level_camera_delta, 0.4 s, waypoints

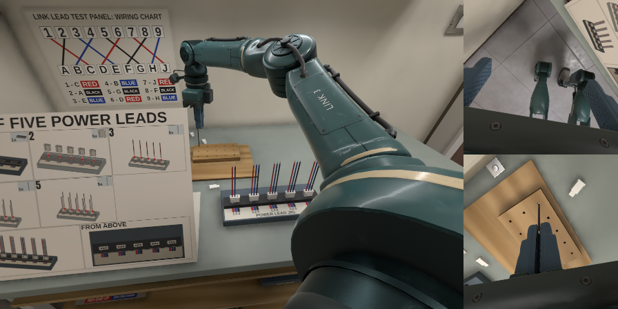R -105 292 590, -2 100 -2, 25 2 97, 2. L -463 135 71, 0 100 0, 73 0 68, 110. Base. Head -43 35. Camera 405, 0 58 82, 100 0 0

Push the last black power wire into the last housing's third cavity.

R500493500500500500498 L500500500
